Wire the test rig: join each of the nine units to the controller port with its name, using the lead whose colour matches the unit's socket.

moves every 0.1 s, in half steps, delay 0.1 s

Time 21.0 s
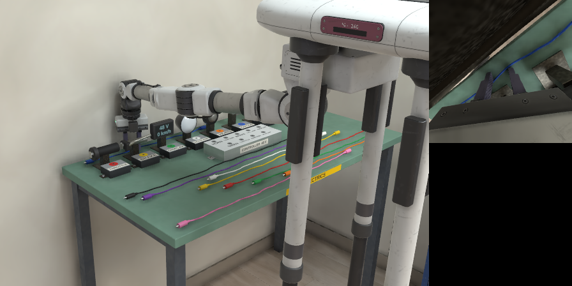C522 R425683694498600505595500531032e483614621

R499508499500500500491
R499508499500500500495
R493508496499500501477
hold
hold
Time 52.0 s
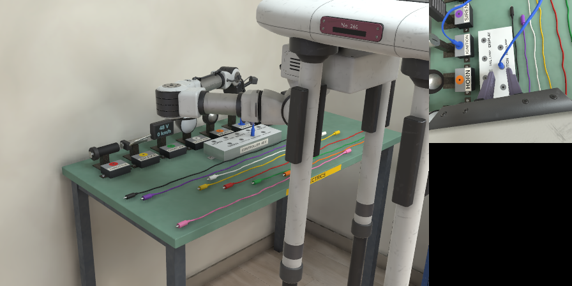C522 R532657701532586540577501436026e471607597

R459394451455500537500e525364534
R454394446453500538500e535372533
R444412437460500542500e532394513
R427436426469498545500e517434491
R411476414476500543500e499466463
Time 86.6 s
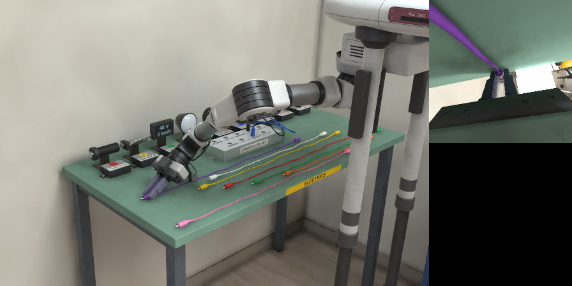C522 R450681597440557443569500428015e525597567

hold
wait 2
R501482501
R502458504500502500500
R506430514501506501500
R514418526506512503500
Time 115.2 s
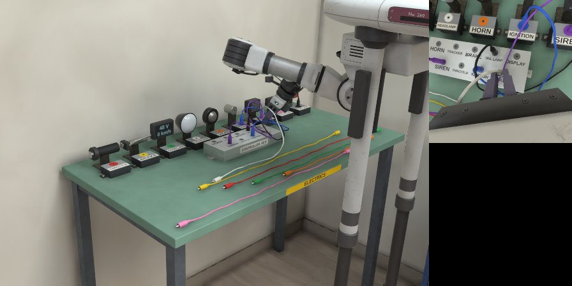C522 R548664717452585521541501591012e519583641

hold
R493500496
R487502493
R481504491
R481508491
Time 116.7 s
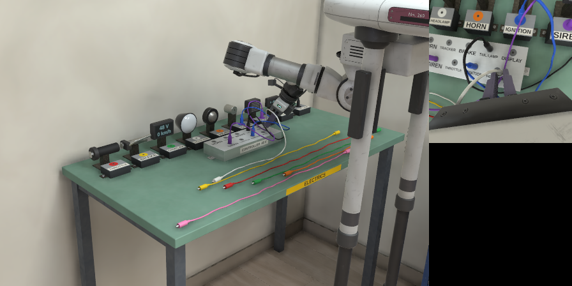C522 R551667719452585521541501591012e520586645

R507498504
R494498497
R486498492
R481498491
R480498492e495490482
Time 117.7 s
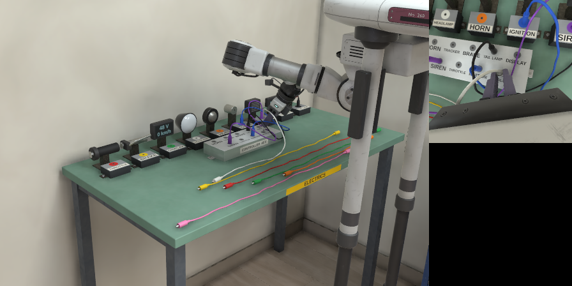C522 R548666717453585521541501591012e519585642

hold
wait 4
R500502500
R500504500
R500510500
R500514500
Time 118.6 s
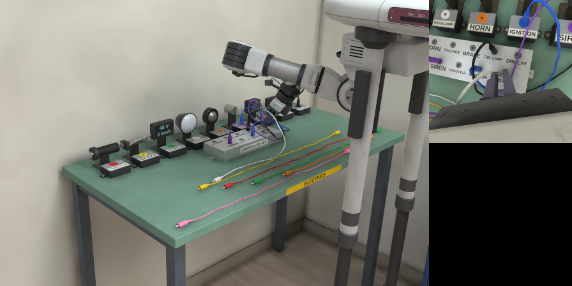C522 R548667717452585521541501591012e519585641

R500516500
R500518500
hold
hold
hold
R500524500
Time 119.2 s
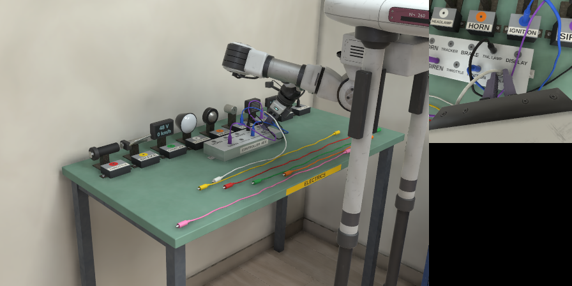C522 R548669717452585522541500591012e519587642

R500534500
R499534499e500514506
hold
hold
hold
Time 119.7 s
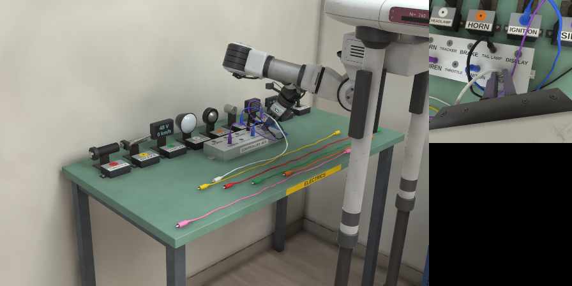C522 R548670717451584522541500591012e519587643

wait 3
R500514500
R500502500497502494514
R500500500
hold
R500500500499500499500
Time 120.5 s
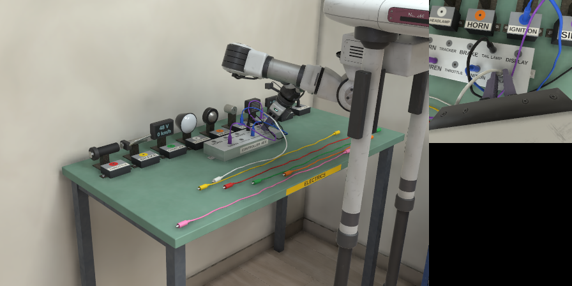C522 R548670717452585522542500591018e519587642

hold
R500500500
R501496499
R507478496
R514458494e504472496
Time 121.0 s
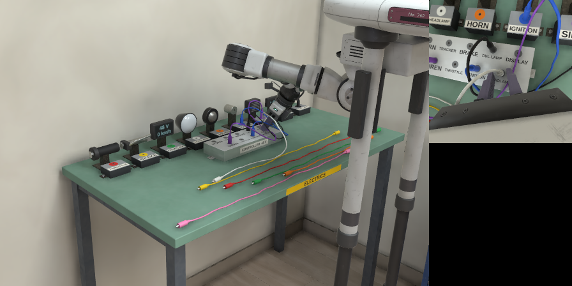C522 R548670717453586521542501591026e519587642

R525436491498500493500e507462490
R533420485492500485500e502460477
R539406479486500471500e499466463
R539394476483500460500e494472451
R527388468478498453500
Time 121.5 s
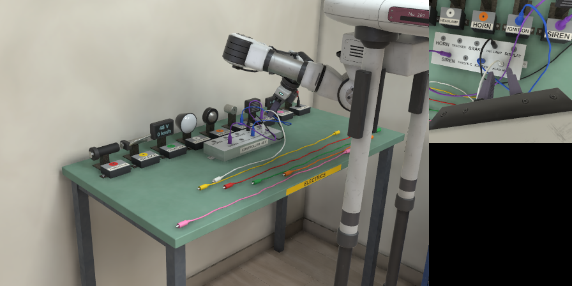C522 R555653714462591517542501591026e519579637

R507388457480500454500
R474406440486504471500
R443428423496510493500e492490394
R426458412501526517500e500486385
R422480411500540533500e507486387
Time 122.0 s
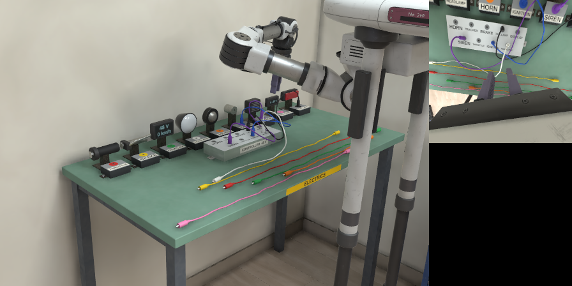C522 R553628701489599505544500590026e516576618

R422496414487548540500e511486403
R425500416475552539500e517482426
R429502418460552534500e518478443
R433504416453550527500e520476453
R435506415446548520500e518476460
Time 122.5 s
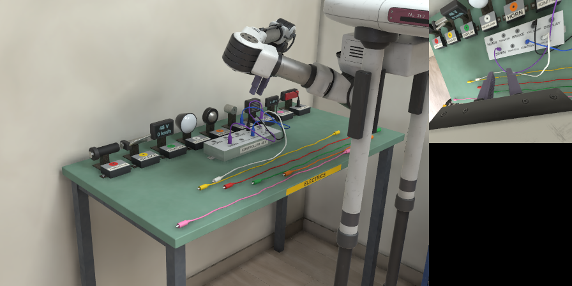C522 R536626682464593504571524567026e520572595

R436508416441544513500e517476464
R439514419438542508500e516478477
R442522421436542504500e515480484
R448536427436542498500e510486493
R454546432436542492500
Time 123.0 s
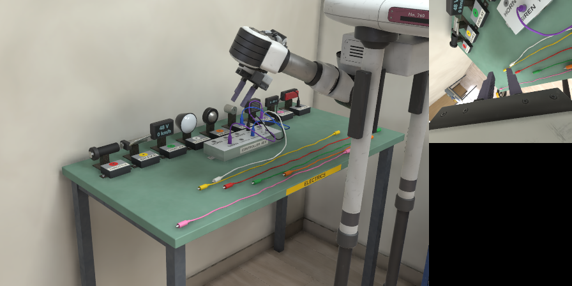C522 R519628661449583478583554514026e524567587

R461558445436542490500
R469564454437544488500
R478568465437544488500
R483572474437544485500
R490582485443538482500
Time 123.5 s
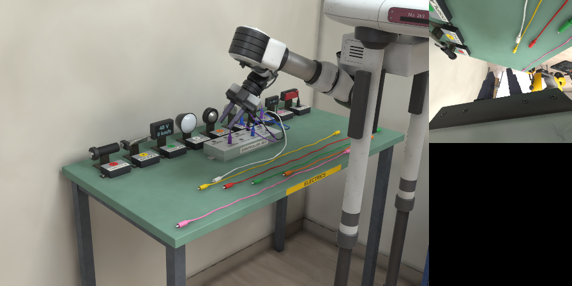C522 R508643645441566454579536450026e522567591

R493592490450530481500e471544569
R497592492465516481500e474556555
R500584494481504485500e479556535
R501568496e485548522
R500550497e491534513
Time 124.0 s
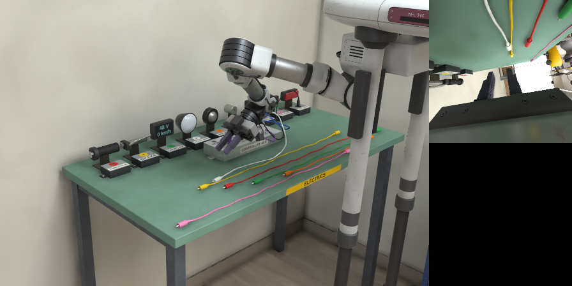C522 R506665642439556444568501427026e516579606

R501526499e494518503
hold
R500500500
hold
hold
hold
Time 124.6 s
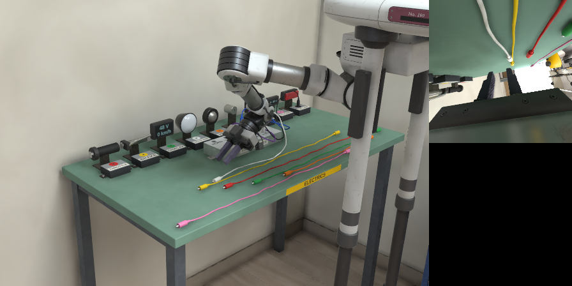C522 R506671641440557444569500427026e514583608

hold
R497506489500496500500
R493512475500490500500
R490516461500484500500
R489518457501482499500
R489522459501486499500
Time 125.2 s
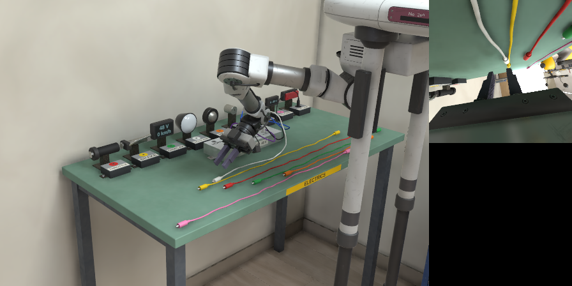C522 R504674636444557439574500433026e514585605

R489524462
R489526471
R489524482
R487516499
R483506512
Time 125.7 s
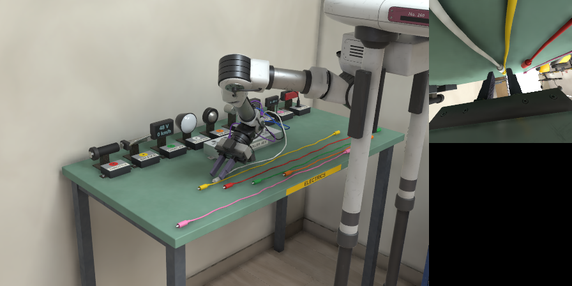C522 R502680629448557437577500436026e515587599

R484500518
R489500515
R493506507
R497510503
R500510500
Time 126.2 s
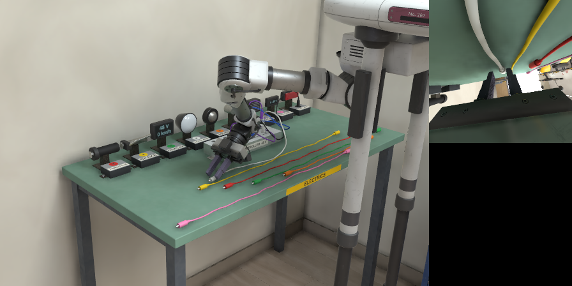C522 R499681631448557437577500436026e514589601

R500506500
R500504500
hold
R500502500500500500474
hold
hold
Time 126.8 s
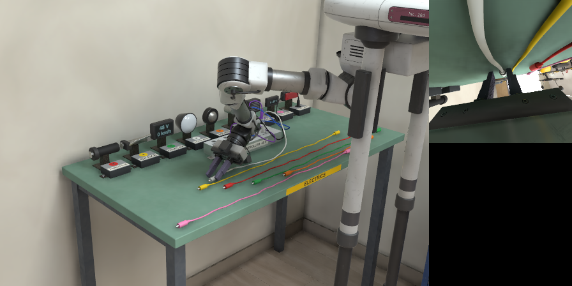C522 R499682632447557437577500436026e514590601

hold
hold
hold
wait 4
R499480501
R497454503e508460494
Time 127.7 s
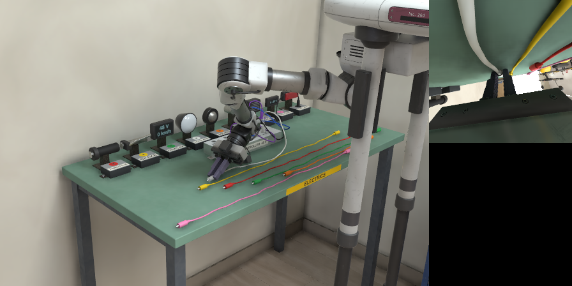C522 R499682632447557437577500436012e514590601

R495424512504502501500e515438487
R494410521511502502500e520430478
R490404540525492496500e525432461
R488408554538482486500e528444452
R487418567547474481500e524464451
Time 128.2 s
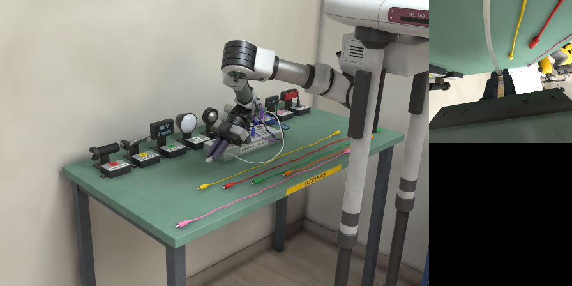C522 R498664636448563442577506437012e518576596

R486428574550472481500
R482440581555472482500
R481450588557474485500
R478460594559474487500e496528480
R477466598559476487500e492534488
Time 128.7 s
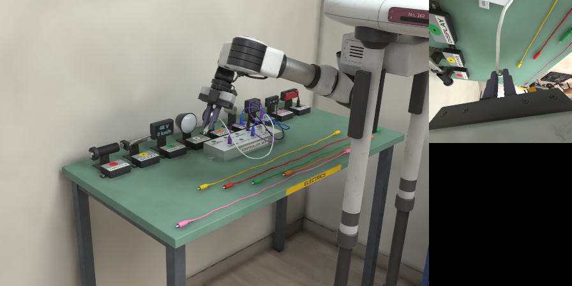C522 R494646656471590468591515462012e521573586

R475474603562480486500e490546488
R474482604563484488500e488558486
R473490609563488488500e486570495
R472494613562492489500e485578502
R474508616562496486500e485594508
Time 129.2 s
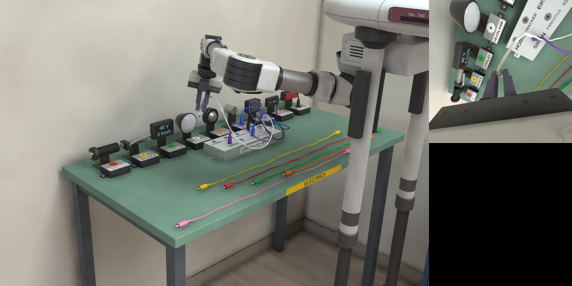C522 R489640679484598510597518485012e518585584

R478526608560498485500e488604510
R486562585549498480500e493608513
R495592561532498478500
R501606537515498484500
R505596521505498491500
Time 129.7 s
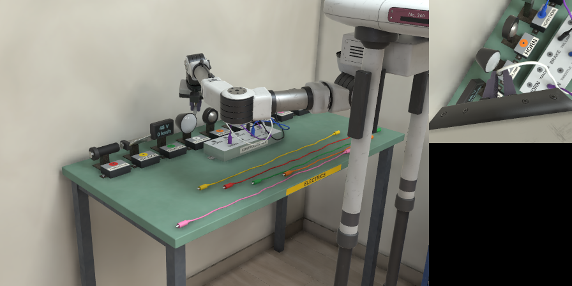C522 R483649705499583556600505495012e516610588

R504576507e504538507
R501554501499500499500
R500528500
hold
hold
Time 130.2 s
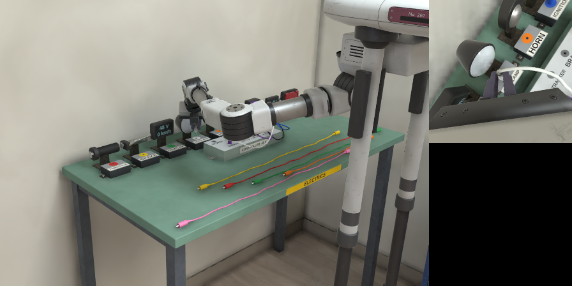C522 R483667708502582558600501496012e517620590

hold
hold
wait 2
R500508500
R499516499
R500520500
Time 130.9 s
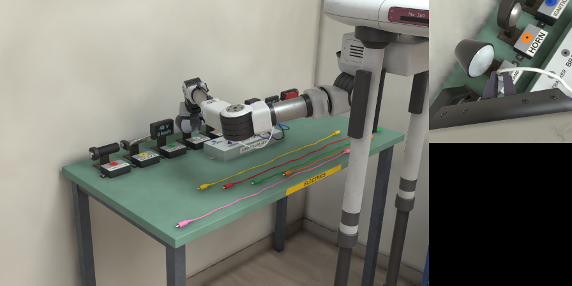C522 R484668708502582557600501496012e517620590

R500516500
R500514500
R500514500
R500518500
R500522500
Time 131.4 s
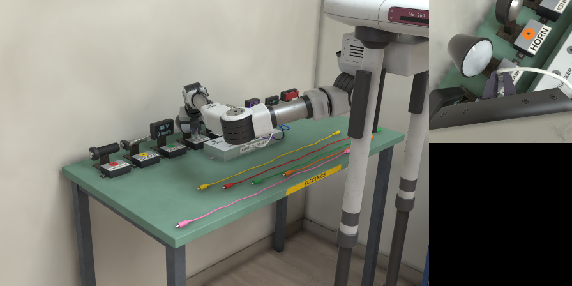C522 R484671708502582558600501496012e517623590

R500532500
R500540500e502512504
R500536500e500508506
Re500504503
hold
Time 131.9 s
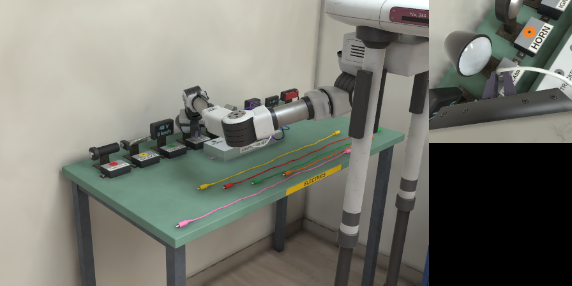C522 R484673708501580560600501496012e518625590

hold
hold
R500518500
R500504500493500499514
R500500500
hold
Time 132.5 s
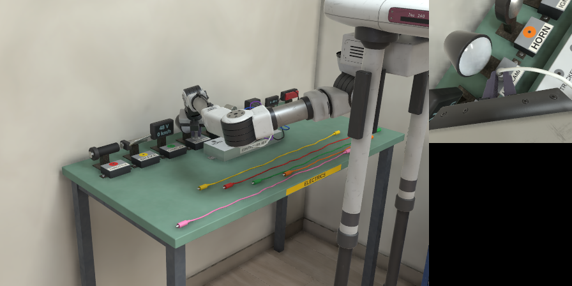C522 R484673708502581558600501496012e518624590

hold
hold
hold
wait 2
R501496499
R500480492
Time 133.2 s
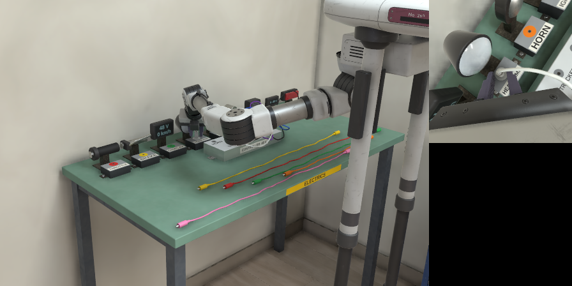C522 R483673708502582557600501496026e517624590

R499458480
R497436468492500500500e496452480
R498420458480500501500e490422490
R500404450463500501500e485392510
R505396447449500502500
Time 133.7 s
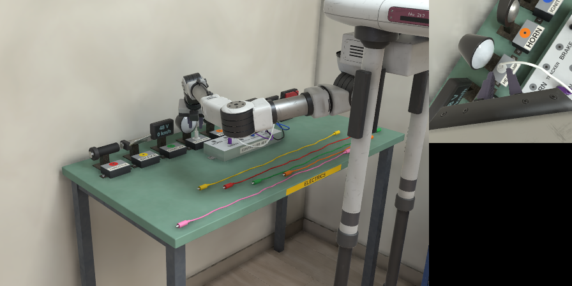C522 R483661702501585552600501496026e517615587

R515386457442500501500e488366560
R529388472442504503500e496370578
R549396494452518513500e505388571
R568416512467536521500e512412552
R583446522484554526500e511444524
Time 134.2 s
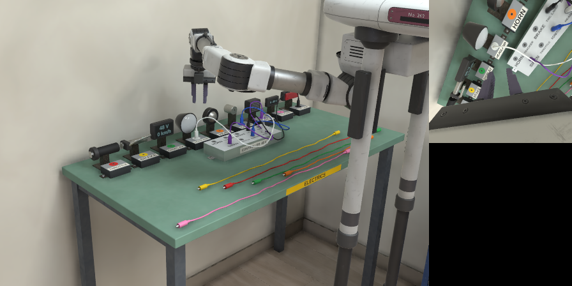C522 R489634693497599511600504491026e515584600

R586472528498566526500e507472501
R580490531508572524500e504494487
R575498531509576522500e501506482
R572502531511576524500e499512483
R570502530509576525500e498512485
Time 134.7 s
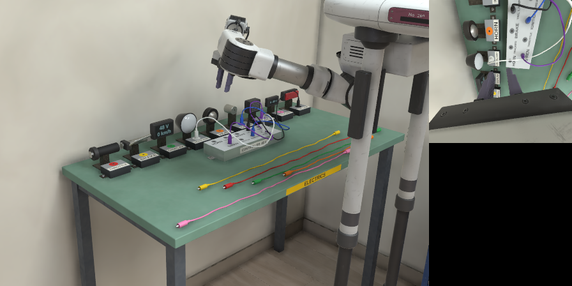C522 R509627700480597514576524440026e517577601

R572502529511576526500e498514485
R573502530511576526500e497518489
R575504531512574525500e495524490
R576502533514574526500e496524493
R579502533514574529500e494524497
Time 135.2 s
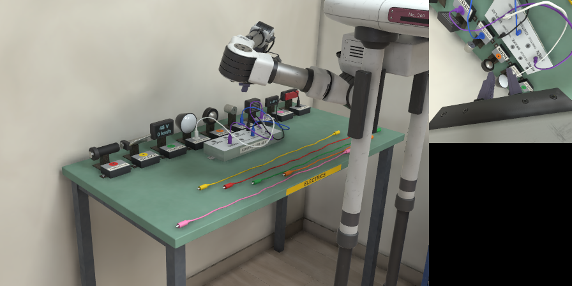C522 R526627707476590536523541412026e516581598

R580502531514574529500e494524500
R583504531514572529500e493524502
R585504532517572529500e495524506
R589504531518572530500
R590504529518572530500
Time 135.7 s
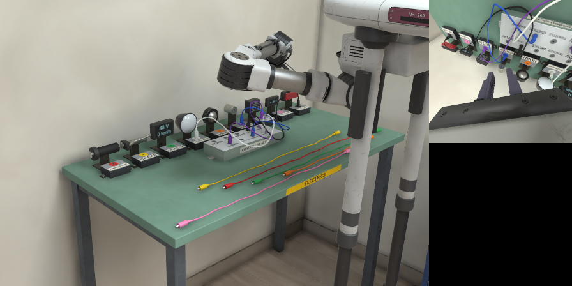C522 R546628714485579559456548424026e515586598

R592506528518570530500
R594508528521568530500
R597508528522568529500
R601508526524568527500e494510536
R604510526525568526500e496508545
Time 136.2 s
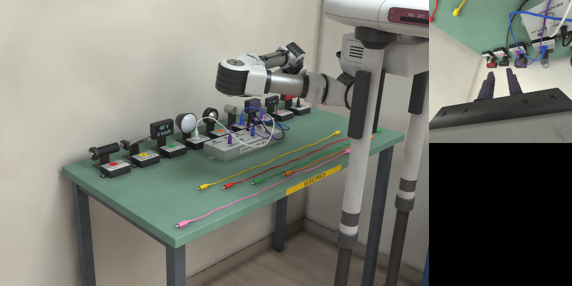C522 R572630722510566575409536481026e513592605

R606514525526568525500
R604526523528566523500
R603542522526564522500
R597564519522562520500
R586584517519556521500
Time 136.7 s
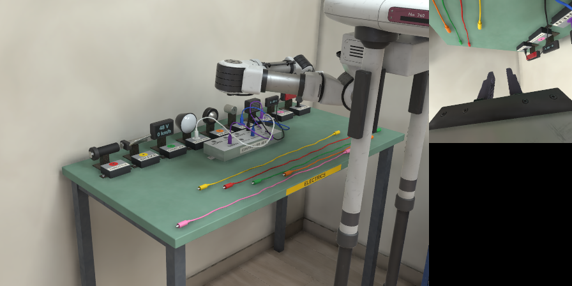C522 R599636728542554573410513542026e513595619

R567604510511544518500
R548616504502534513500e520504581
R531610502495520509500e518508569
R520594502493510504500e513526548
R514570502493504502500e508542529
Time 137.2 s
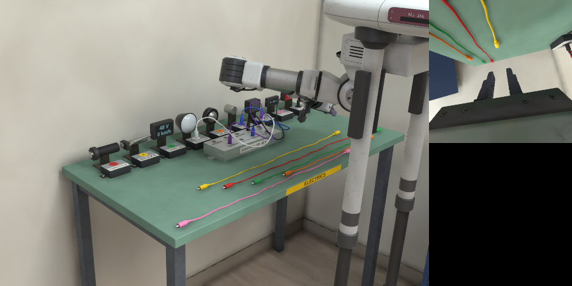C522 R614661731559556558431498572026e517597640

R507552501
R504524501
hold
hold
hold
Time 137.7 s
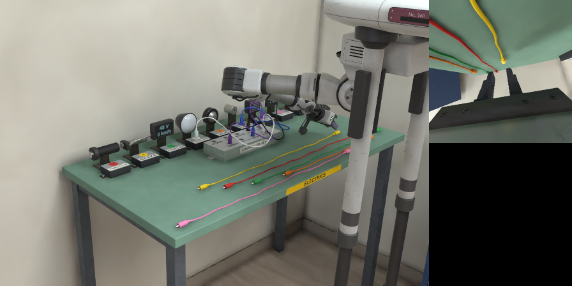C522 R617672731560558556432500573026e518605644

hold
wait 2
R508508512500498500500
R516518523
R525526534500498500500
R527530536500498500500
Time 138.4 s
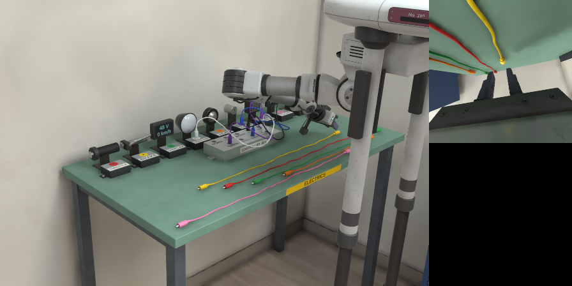C522 R618673734559558556431500573026e519608646

R524532533
R518532525500498500500
R512528517
R509522508
R504512504
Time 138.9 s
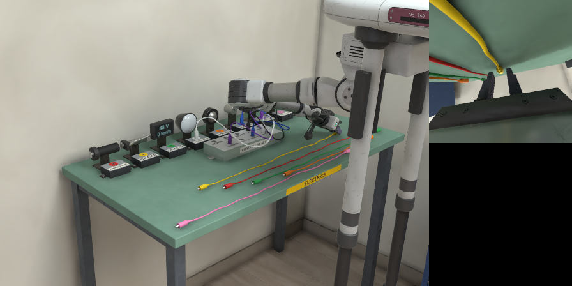C522 R623681741558558557430500572026e523618653

hold
R501504501500500500473
hold
hold
hold
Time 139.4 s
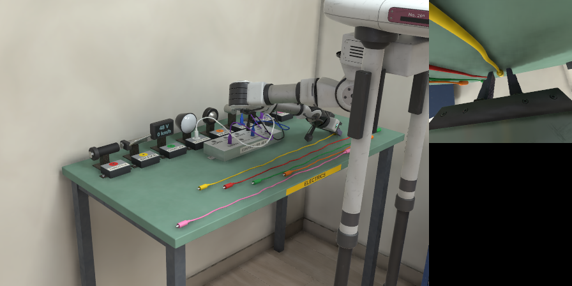C522 R624682741559557557430500572024e523619653

hold
hold
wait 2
R499480501
R496456502
R483428498501496499500
